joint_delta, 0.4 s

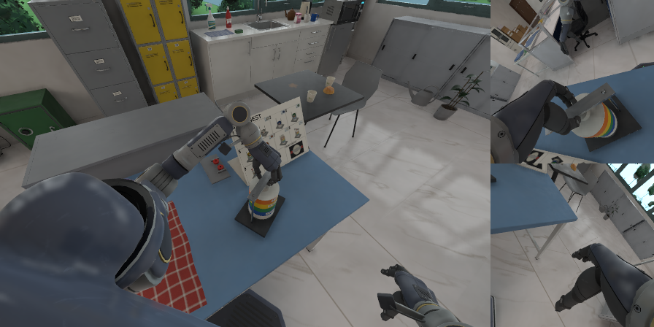R joints 60 -19 -28 126 13 -79 -35, 353 -266 902, 0 1 -100, 100 0 0, 96, tips 15 -12 123, 21 102 125, 4 107 125, -12 107 122, -28 105 102. L joints 49 56 -61 90 87 -96 -59, 454 167 1021, 2 -1 -100, 4 100 0, 23, tips 15 -29 124, 22 -67 125, 6 -67 125, -10 -43 56, -22 -42 50. Torso joints 652. Base. Head 30 48. Camera 101 40 1511, 58 33 -75, 50 -87 0

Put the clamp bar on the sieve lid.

Rt500500500i500504498m500500500r500500500l500500499 L501497498499497502497485t500485495i499507498m500507497r500501500l501500500 B500500500
